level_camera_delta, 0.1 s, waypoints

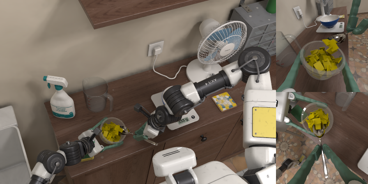R 84 1208 683, -37 92 15, 34 -1 94, 6. L -29 1259 724, 60 46 66, 58 32 -75, 107. Camera 1349, 5 80 60, 100 -7 0

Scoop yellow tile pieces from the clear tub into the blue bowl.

R492494505518500489494 L496501499497500494496
